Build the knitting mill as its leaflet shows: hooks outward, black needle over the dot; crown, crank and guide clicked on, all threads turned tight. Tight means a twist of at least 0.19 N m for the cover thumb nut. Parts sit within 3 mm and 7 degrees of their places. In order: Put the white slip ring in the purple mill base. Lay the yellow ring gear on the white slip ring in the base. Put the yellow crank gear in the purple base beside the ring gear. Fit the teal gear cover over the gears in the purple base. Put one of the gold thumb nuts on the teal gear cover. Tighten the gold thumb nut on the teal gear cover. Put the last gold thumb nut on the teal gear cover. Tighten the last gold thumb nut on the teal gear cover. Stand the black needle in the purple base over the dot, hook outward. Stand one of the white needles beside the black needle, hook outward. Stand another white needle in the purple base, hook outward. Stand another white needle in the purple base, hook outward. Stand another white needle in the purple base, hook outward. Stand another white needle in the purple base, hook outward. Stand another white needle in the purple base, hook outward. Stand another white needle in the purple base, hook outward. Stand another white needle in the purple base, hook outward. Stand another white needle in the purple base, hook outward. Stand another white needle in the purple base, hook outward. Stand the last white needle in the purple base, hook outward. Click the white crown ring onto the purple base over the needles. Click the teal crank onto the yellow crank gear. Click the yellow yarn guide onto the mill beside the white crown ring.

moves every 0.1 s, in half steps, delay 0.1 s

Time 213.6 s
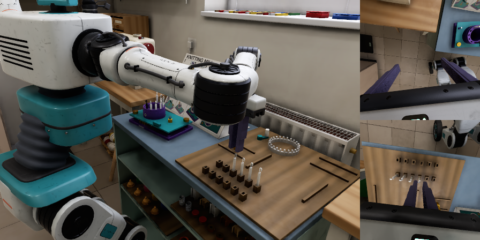C524 R541603425499600501442499582016e513536355 L402560566500600500578500438128e332487540

hold
hold
R500520500
R500540500
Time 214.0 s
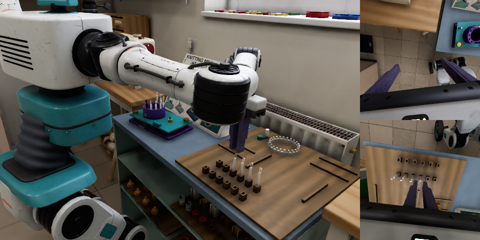C524 R541603425500600500442500582016e514536355 L402561566500600500578500438128e332487540

R500548500
R502544500
R500530500
R500514500
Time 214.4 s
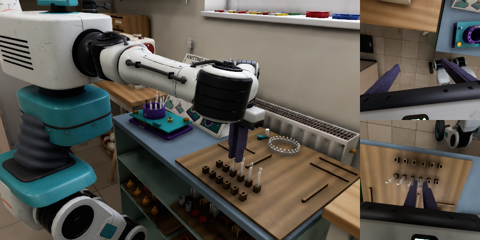C524 R541613425500600500442500581016e514535356 L402561566500600500578500438128e332487540

hold
hold
R500500502500500500484
hold
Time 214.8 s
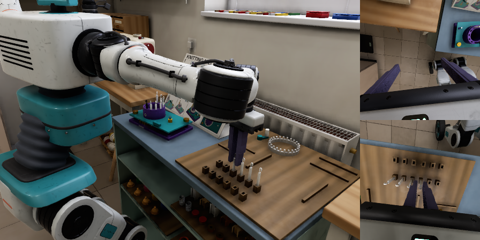C524 R541615425500600500442500582016e514535356 L402561566500600500578500438128e332487540

R500500500
hold
hold
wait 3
R500466500e493512495
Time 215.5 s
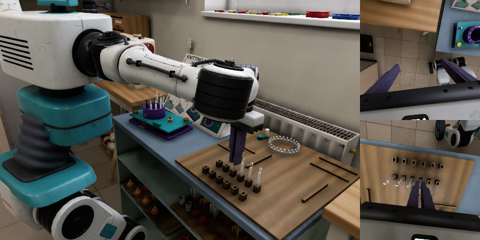C524 R541615425500600500442500582007e514535356 L402561566500600500578500438128e332487540

R497436507500506500500e497508496
R474442541500536500500
R448464579500570500500
R436474597498584502500
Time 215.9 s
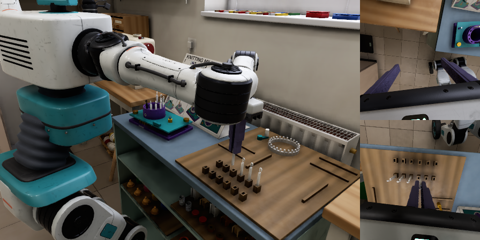C524 R539605429500600500453500588007e516536357 L402560566500600500578500438128e332487540

R434474597500588502500
R436474597502588502500
R436474597502588502500e544460600
R435474599502590502500
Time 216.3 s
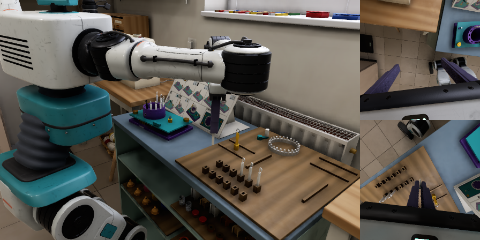C524 R525599450501600499517501599007e528529376 L402561566500600500578500438128e332487540

R433472602502592500500
R433472604502592500500
R433472604502592502500e503458623
R433472602502592502500e491458621
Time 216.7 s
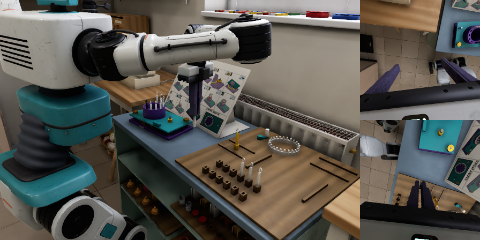C524 R511593472501600499576500565007e535519402 L402561566500600500578500438128e332487540

R433472604502592500500e480462619
R433472604502592500500e469466614
R433472602502592500500e459468610
R433474602504594499500e449468603
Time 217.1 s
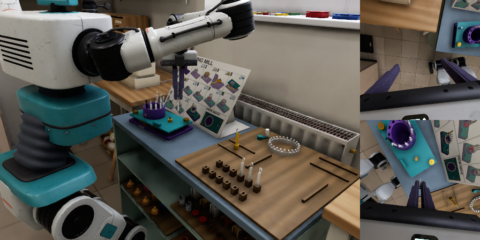C524 R496586495500600499600500500007e531511430 L402561566500600500578500438128e332487540

R433476604504594499500e441472598
R435478601502592500500e432478594
R435480601502592500500
R438488597502588500500
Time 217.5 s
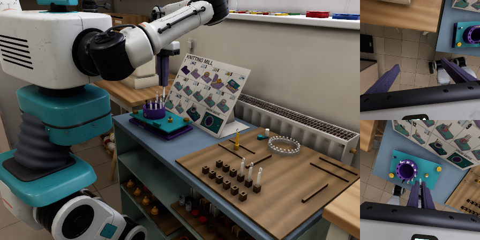C524 R481581518500600499576499435007e517504453 L402561566500600500578500438128e332487540

R445500590502580500500
R465526560502554500500
R486550527504522499500
R501562506
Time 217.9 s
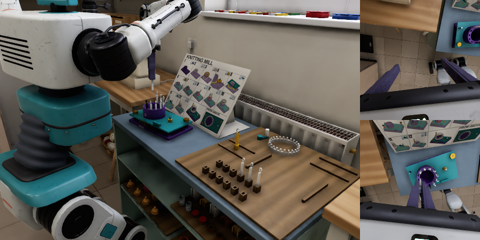C524 R469582536500600498529498404007e501505469 L402561566500600500578500438128e332487540

R504564499
R502546500
R500518500500500500500
R500502500
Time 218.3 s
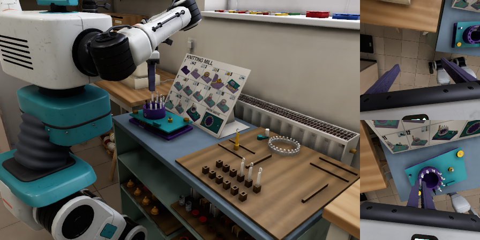C524 R469594537500600500527500404007e502511471 L402561566500600500578500438128e332487540

hold
hold
R500502500
R500506500
R500506500
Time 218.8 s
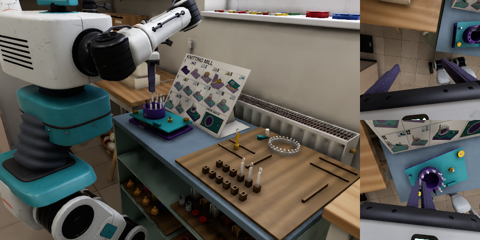C524 R469595537500600500527500404007e502511471 L402561566500600500578500438128e332487540

R500506500
R500508500
R500510500
hold
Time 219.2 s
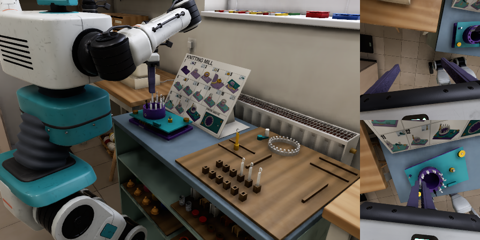C524 R469596537500600500527500404007e502512471 L402561566500600500578500438128e332487540

hold
R502500500
hold
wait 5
R504516499
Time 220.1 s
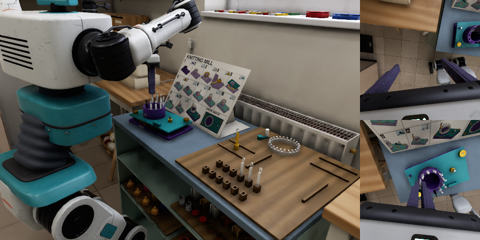C524 R469597537500600500527500404007e502513471 L402561566500600500578500438128e332487540

R504530499
R502526502
R500514500500500500510
R500504500500500498509
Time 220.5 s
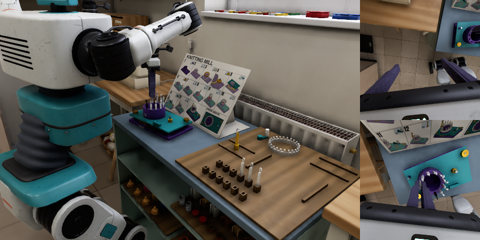C524 R469601537499600500527500404007e502515472 L402561566500600500578500438128e332487540

hold
hold
hold
R500500500
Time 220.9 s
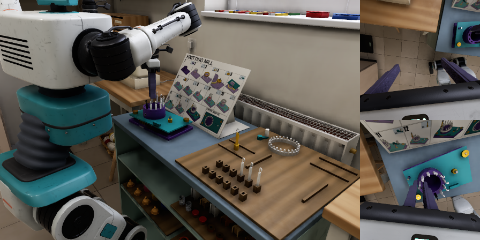C524 R469602537500600500527500404016e502515472 L402561566500600500578500438128e332487540

hold
hold
hold
hold
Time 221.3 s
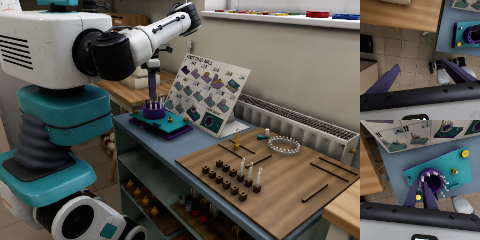C524 R469602537500600500527500404016e502515472 L402561566500600500578500438128e332487540

hold
hold
R498500500
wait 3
R500456500
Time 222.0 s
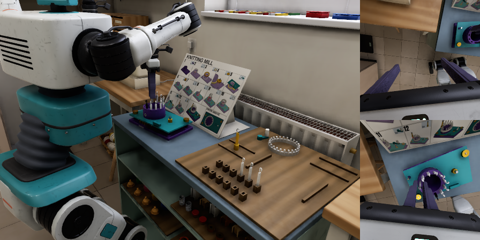C524 R469602537500600500527500404016e502515472 L402561566500600500578500438128e332487540

R505418491
R529438453500496500500
R557482412500492500500
R573506395500492500500e581478408
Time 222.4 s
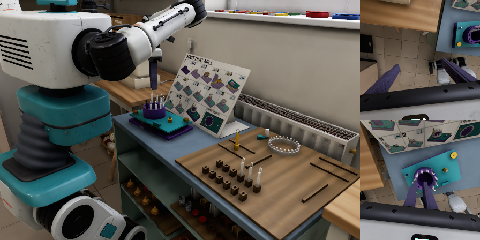C524 R473590530500600500529500404016e506508467 L402561566500600500578500438128e332487540

R572512393498492500500e574486403
R570512392498492500500e567496398
R570514392498490500500e560504393
R572516390496490501500e551510389
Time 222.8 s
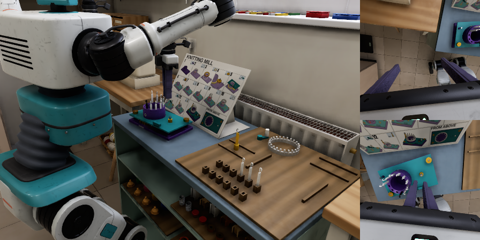C524 R489592506500600501535501406016e523505445 L402561566500600500578500438128e332487540

R572516392496492501500e542512382
R570514392498492500500
R570514390498490500500
R570514392498490498500
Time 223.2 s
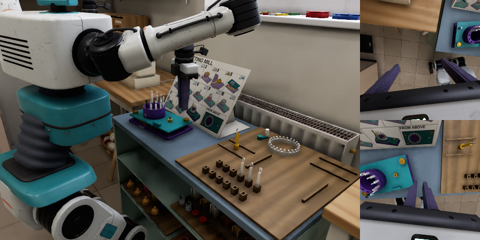C524 R504595482500600501542501409016e532508418 L402561566500600500578500438128e332487540

R570514392498490498500
R570514392498490500500
R570516392498492500500
R572514392498492498500
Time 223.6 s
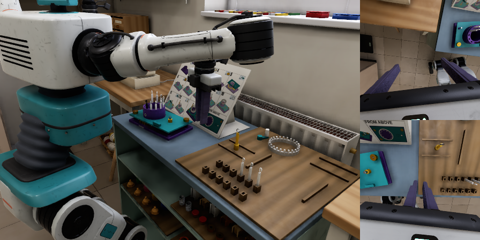C524 R520598459499600501548502412016e532519388 L402561566500600500578500438128e332487540

R572514392496490499500
R572514392496490499500
R572516392498492498500
R570516392498492498500
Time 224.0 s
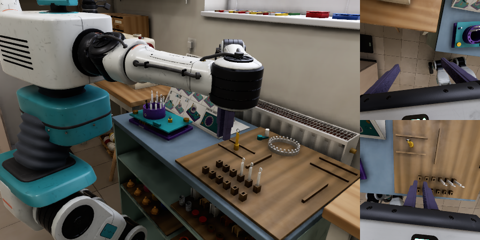C524 R535600435499600501554501416016e521533364 L402561566500600500578500438128e332487540

R563516399498492498500
R539510437
R515504477
hold
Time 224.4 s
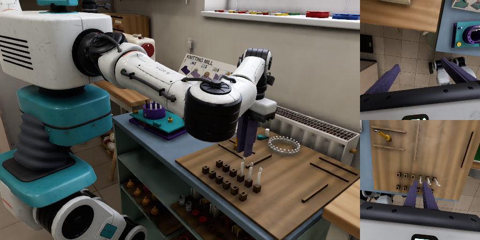C524 R546603419500600501558501418016e510542352 L402560566500600500578500438128e332487540

hold
R500500498498498500500
hold
hold
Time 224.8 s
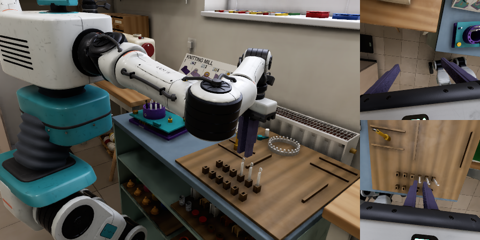C524 R546603419500600500559500419016e510542353 L402561566500600500578500438128e332487540

R500522500e498510500
R500542500e495510497
R500548500
R498546498
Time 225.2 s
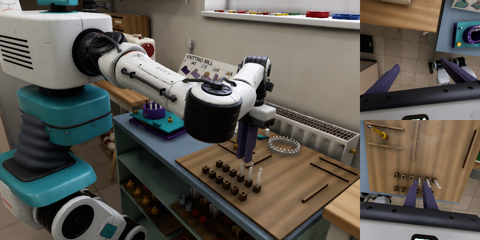C524 R546609418500600500558500419016e510543353 L402560566500600500578500438128e332487540

R500530500
R502514500
R500504500
hold
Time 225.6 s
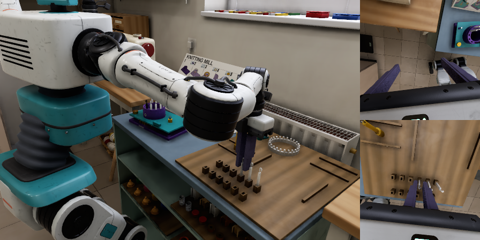C524 R546615418500600500559500419016e510542353 L402561566500600500578500438128e332487540

hold
R500500500500500500484
hold
hold
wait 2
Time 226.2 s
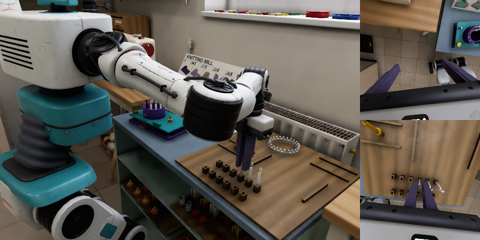C524 R545615418500600500559500419008e510542353 L402561566500600500578500438128e332487540

hold
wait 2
R502466500
R497436507500496500500
R470442541500466500500
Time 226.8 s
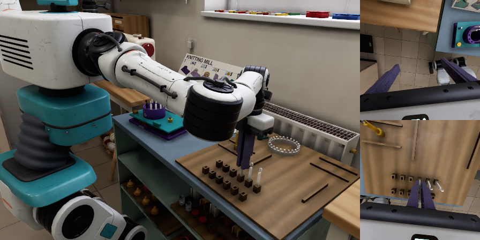C524 R546612419500600500559500419008e510542352 L402561566500600500578500438128e332487540

R442464582498432500500
R430474598498420500500
R429474600500418500500
R428474598502418502500
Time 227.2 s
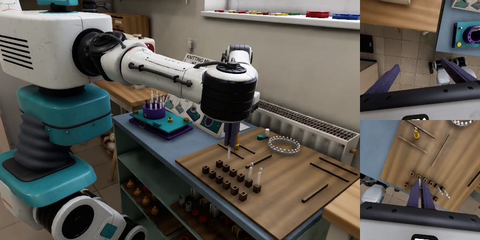C524 R535602433501600499586499450007e519535361 L402561566500600500578500438128e332487540

R428476598503418504500e549438594
R431474600502418502500e543434607
R431472600502418502500e534438612
R429474600500418502500e524444624
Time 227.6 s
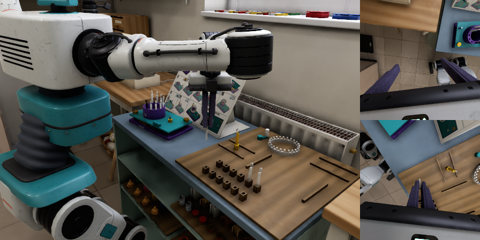C524 R520596455501600499599499511007e530522382 L402561566500600500578500438128e332487540

R431474602502418502500e511452624
R429474602502418502500e499460624
R429474602502418502500e489468621
R429474600502418502500e480478619
